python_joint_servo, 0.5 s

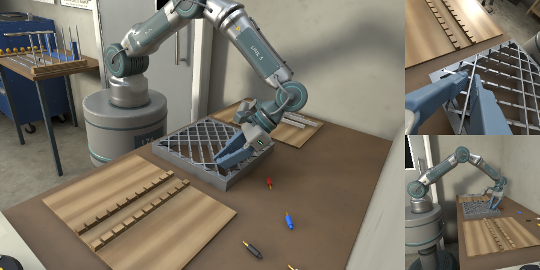R joints -4 50 78 -26 85 -36, 577 -71 863, -45 -46 -76, -75 66 4, 11. Torso joints 96. Base. Camera 954 -575 1273, -59 66 -47, 72 69 6
arm.servo_j([-0.067, 0.870, 1.359, -0.450, 1.480, -0.629])
arm.gripper.move(0.011)
torso.move(0.096)
base.move(0.000, 0.000, 0.000)

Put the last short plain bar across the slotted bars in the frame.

arm.servo_j([-0.072, 0.848, 1.368, -0.447, 1.492, -0.631])
